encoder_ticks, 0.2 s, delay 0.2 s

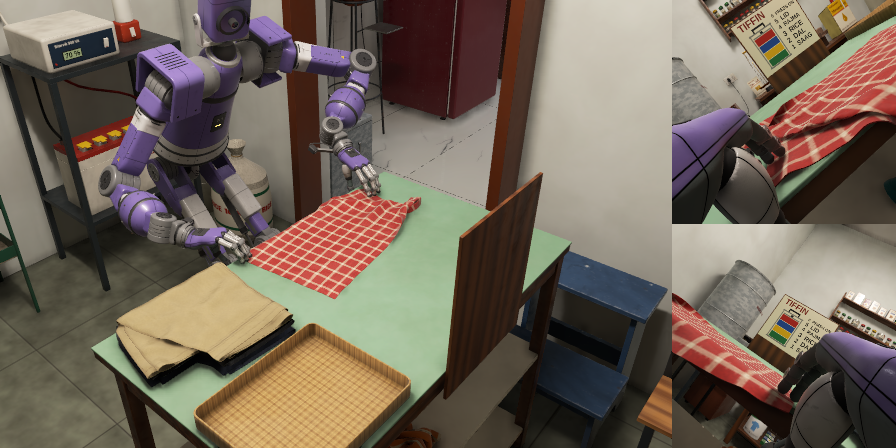R joints 11 31 20 106 103 -31 -69, 487 -333 790, 67 24 -70, 66 24 71, 51, tips 15 14 124, 21 80 126, 4 80 125, -12 80 122. L joints 101 58 -107 126 -11 -55 96, 512 134 792, 41 -10 -91, -88 23 -42, 90, tips 15 5 125, 21 -100 125, 4 -100 125, -12 -100 122. Torso joints 352. Base. Camera 1577 -1178 1766, -56 63 -54, 75 66 -2
2170,2397,2281,3257,3222,1701,1259,51,15,14,124,21,80,126,4,80,125,-12,80,122,3195,2707,828,3478,1928,1420,3143,90,15,5,125,21,-100,125,4,-100,125,-12,-100,122,352,0,0,2048

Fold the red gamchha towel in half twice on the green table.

2161,2395,2285,3263,3222,1701,1259,50,15,14,124,21,78,125,4,79,125,-12,80,122,3178,2721,828,3513,1909,1395,3142,90,15,5,125,21,-100,125,4,-99,126,-12,-100,122,352,0,0,2048
